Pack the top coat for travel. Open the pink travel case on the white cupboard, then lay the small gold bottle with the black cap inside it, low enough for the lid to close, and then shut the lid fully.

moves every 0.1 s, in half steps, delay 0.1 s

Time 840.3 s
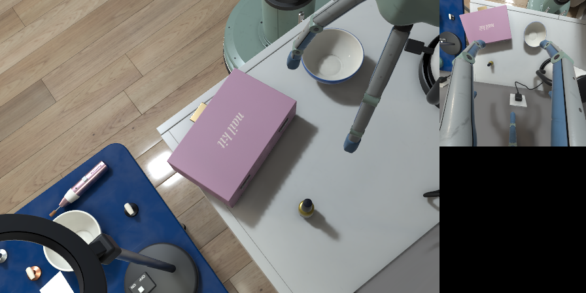C569 R531612314500600500599500486183t500400692i595469692m559581692r441581692l405469692e525509359

hold
R479514508496504493500t500503500i498501500m499498500r501498500l502501500
R447538517489508482500t500512503i484505505m490486505r510486505l516505505
R420550524483514474500t500504500i496501500m497497500r503497500l504501500e413494524
R410554527482516471500t500502499i498501499m499499499r501499499l502501499
R407570539481518465500t500504498i499500497m499499497r501499497l501500497
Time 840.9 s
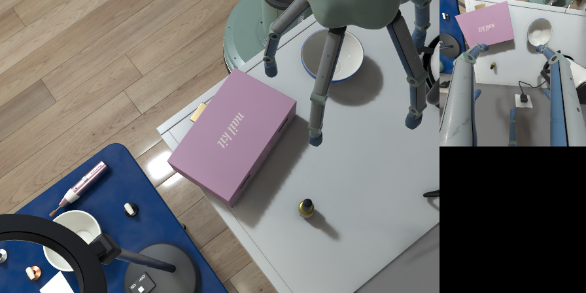C569 R520617314511599491597488480173t500406692i588472693m554575693r446575693l412472693e511506362

R393592557480518456500t500503501i497501501m498497501r502497501l503501501
R392598561479518452500t500514503i479507504m487482504r513482504l521507504
R397596557479520452500t500502499i498501499m499499499r501499499l502501499
R392588547480520456500t500505499i496501498m498497498r502497498l504501498e333604568
R389582542481520459500t500504498i499500497m499499497r501499497l501500497e347590537
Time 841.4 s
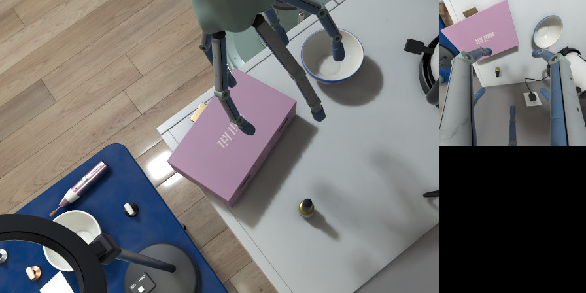C569 R498635324541587474583453471154t500415692i578475693m549567693r451567693l422475693e469525377

R401570531486516464500t500508500i492503499m495493499r505493499l508503499
R419564526490512465500t500510499i492503499m495493499r505493499l508503499
R415564524489512467500t500503500i496501500m498497500r502497500l504501500e427618532
R418564523488512469500i498501500m499498500r501498500l502501500e430618525
R430562518490512472500t500499500e432622525
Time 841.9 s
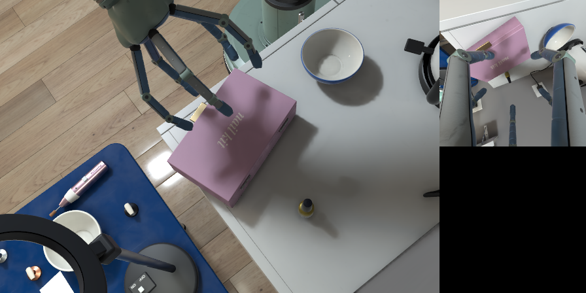C569 R475651330561567459560426468135t500425692i569478691m543559692r457559691l431478691e445554383

R441560516492510472500t500501500i498501500m499498500r501498500l502501500
R454552513493508475500t500509500i486504500m491488500r509488500l514504500e449614539
R475530507494504486500t500502500i501500500m500501500r500500499l499500500e460566530
R491514503496504493500i504499500m502503500r498503500l496499500
R498504499
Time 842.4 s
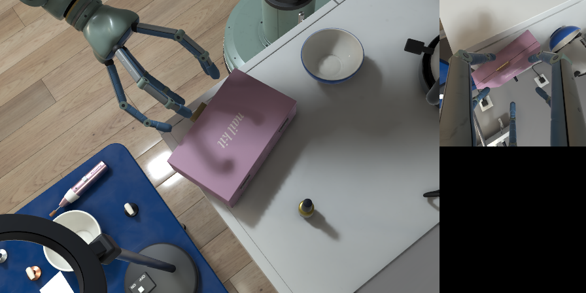C569 R466661332570553453544415470128t500428692i566478692m541556692r459556691l434478692e434578390

hold
hold
R502502501
hold
R500500500
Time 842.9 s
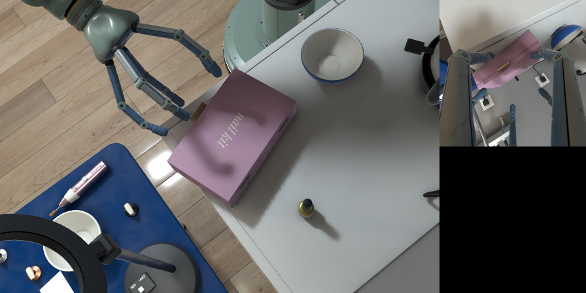C569 R466661332570553452544415470132t500427692i569478692m542558692r458558692l431478692e434578390

R509502492
R520504483e497498491
R527504481
R522502484
R522500484
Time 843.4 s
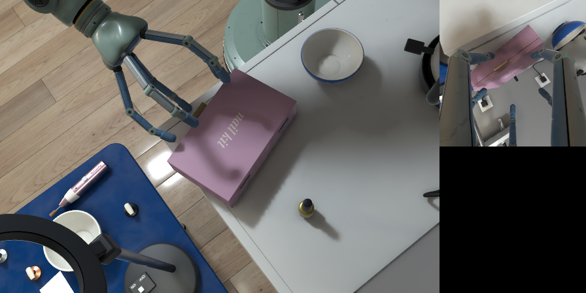C569 R470662328570553452544415470132t500427692i569478692m542558692r458558692l431478692e435577388

R521500486
R516498490
R511496491
R509462492
R509418492t500503500i499500500m499499500r501499500l501500500
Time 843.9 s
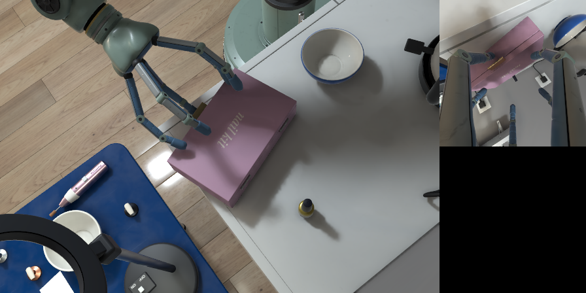C569 R474659326570553452544415470133t500427692i569478692m542558692r458558692l431478692e436573385

R516406490t500506500i495501500m497496500r503496500l505501500
R522418484503498503500t500512500i487504500m492489500r508489500l512504500
R532432478505496504500t500521499i473509499m484477499r516477499l527509499
R537438474505498506500t500526498i466511497m479471497r521471497l534511497
R544446472505498506500t500495500i507498500m504506500r496506500l494498500
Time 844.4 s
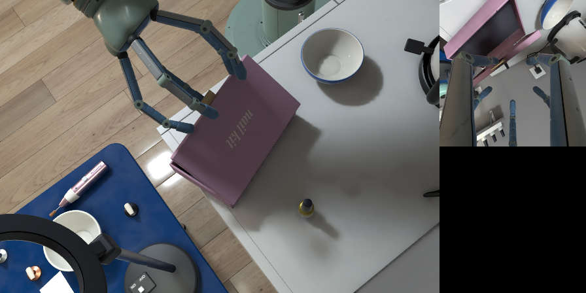C569 R481639321567557453547418468080t500450691i542486691m526536691r474536691l457486691e441549382

R548448466505498506500t500491501i514495501m509512501r491512501l486495501
R555460464505498504500t500486501i520494501m513517501r488517501l480494501
R556468461503500503500t500501500i502499500m502502500r499502500l498499500
R556476461503500505500t500501500i501500500m501501500r500501500l499500500
R555484462503500505500i499500500m499499500r501499500l501500500
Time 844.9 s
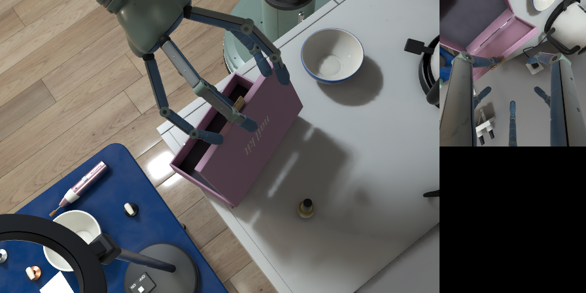C569 R495629312565561455551421465107t500440692i557482692m535548692r465548692l443482692e453537374

R550492467503500503500t500503500i495502500m497496500r503496500l505502500
R542498471501500502500t500501500i499500500m499499500r501499500l501500500
R532500478501500502500t500504500i495502500m497496500r503496500l505502500
R523500486t500500499i501500500m501501500r499501500l499500500
R512500493t500499500
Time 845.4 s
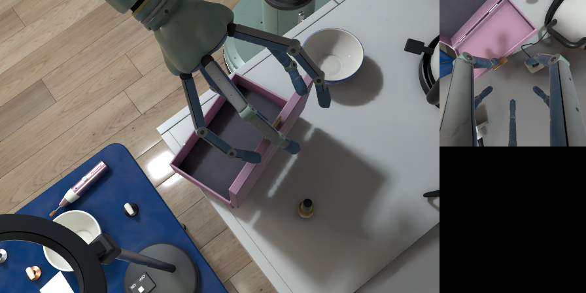C569 R505628305564564457553423463100t500444691i553483692m533545692r467545692l447483692e462535368

Rt500499500
hold
hold
R508488494502508515500t500504500i496501500m497496500r503496500l504501500
R519480487504516528500t500506499i492503499m495493499r505493499l508503499
R532480485504520535500t500519498i474508496m484478496r516478496l526508496
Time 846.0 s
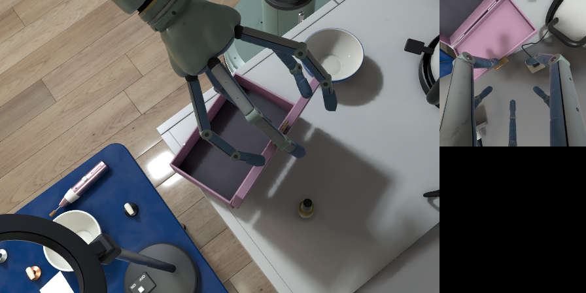C569 R506627304557568455556427461099t500445691i553483692m533545692r467545692l447483692e469528368

R533492481504522535500t500503500i498501500m499498500r501498500l502501500
R536504478504522537500t500503501i500500501m500500501r500500501l500500501
R540510477502522536500t500503501i502499502m501501502r499501502l498499502
R536516479501520530500t500504500m497496500r503496500
R528518483501516523500t500505500m497496500r503496500
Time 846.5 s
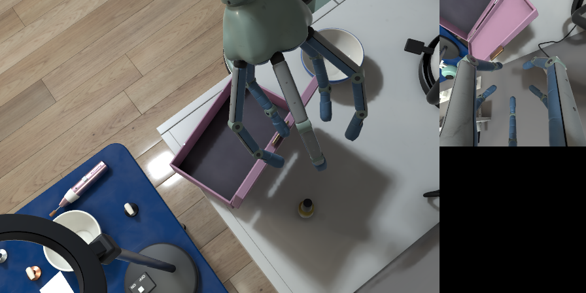C569 R513628297526581448566446448075t500457691i542486691m526536691r474535691l458486691e493519366

R526518485499514523500t500505499i494502499m496495499r504495499l506502499
R527520485498514520500t500515497i481506495m488483495r512484495l519506495
R526528489498514520500t500502500i497501500m498498500r502498500l503501500
R520532489497516522500t500504500i494502500m496495500r504495500l506502500
R520534489499516525500t500496502i507498503m504506503r496506503l493498503
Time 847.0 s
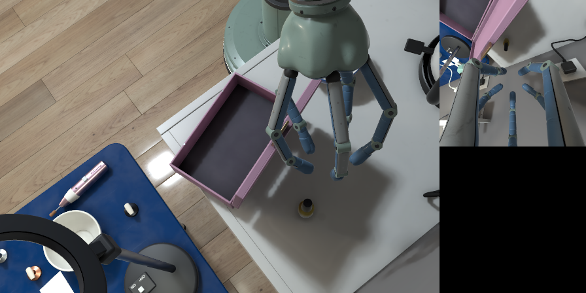C569 R518634294505583445568457441052t500466690i530490690m518525690r482525690l470490690e507526366

R522546488496520528500
R524556482492524533500t500498501
R519564487489524536500
R513566491487524536500
R504564499488522532500
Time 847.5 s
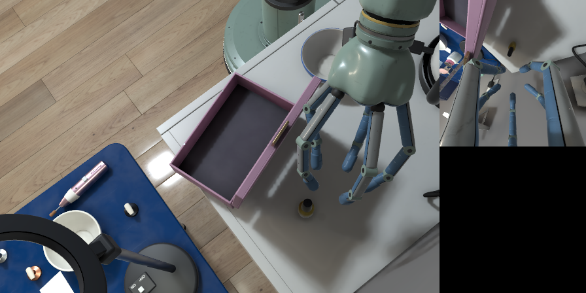C569 R521647290474579444566471430059t500464692i534489692m521528691r479529691l466489692e540545364

R501556504487518528500
R500544508490510518500
R501522504495506511500
R498508501
R500504500
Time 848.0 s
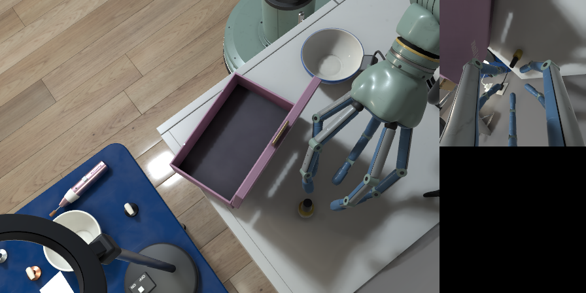C569 R520657291455569443562478425059t500464692i534489692m521528691r479529691l466489692e554559365

hold
hold
R490524497t500503500i497501500m499498500r501498500l503501500
R481548494t500504499i495502499m497496499r503496499l505502499
R475558494499500502500t500508498i488504497m493490497r507490497l512504497
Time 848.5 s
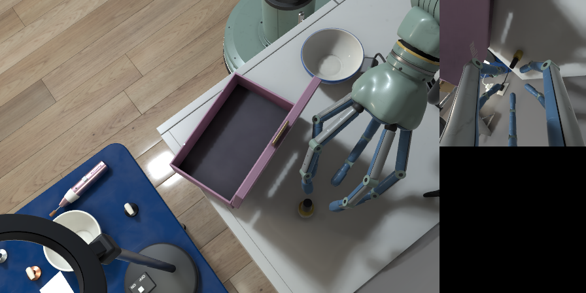C569 R519661291455569443562478425056t500466691i533489692m520528691r480528691l467489692e554564364

R477550493t500504500i497501500m498497500r502497500l503501500
R483538493t500503501i499500501m499499501r501499501l501500501
R485528495t500500501i499500501m499499501r500499501l501500501
R492518498t500506498i489503497m494491497r506492497l511503497
R496512499t500504500i496501500m498497500r502497500l504501500
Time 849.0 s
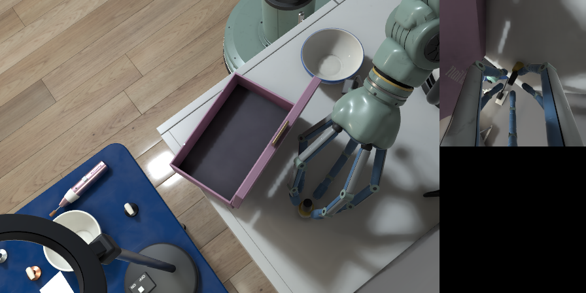C569 R514671289454568443562478424043t500471691i526492691m516521691r484522691l474492691e552574363

Ri498501501m499498501r501498501l502501501
Rt500501501i500500502m500500502r500500502l500500502
Rt500504501i497501501m498498501r502498501l503501501
Rt500504500i496501500m498497500r502497500l504501500
Rt500505500i495502500m497496500r503496500l505502500
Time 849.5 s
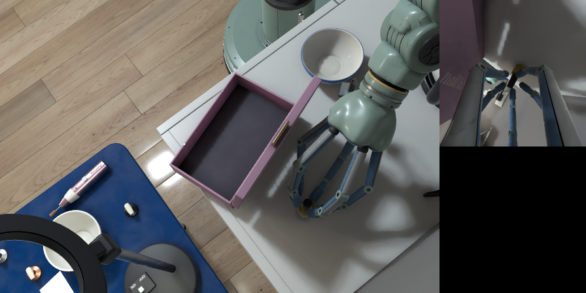C569 R513673289455568443562478425031t500478692i520494692m512517691r487517691l480494692e552575363

R500500500t500505500i495502500m497496500r503496500l505502500
Rt500505500i495502500m497496500r503496500l505502500
Rt500505500i499500500m497496500r503496500l501500500
Rt500505500m497496500r500500499
Rt500505500m497496500r500500499
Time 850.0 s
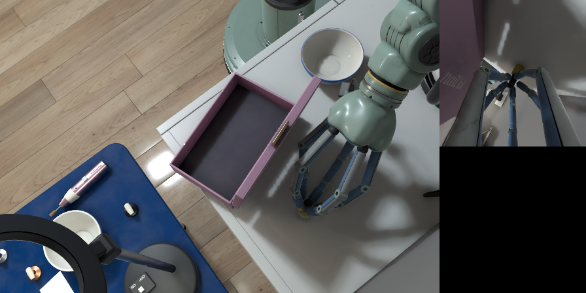C569 R513672289455568443562478425018t500486691i516495692m508511691r490514692l484495692e552575363

Rt500505500m497496500
Rt500503498i495502498m497496498r504495498l506502497
R501494498t500506497i489504496m494491495r508489496l513504495
R503486497t500510495i484505494m490487492r511485494l518506493
R506472495t500511495i488504495m490487492
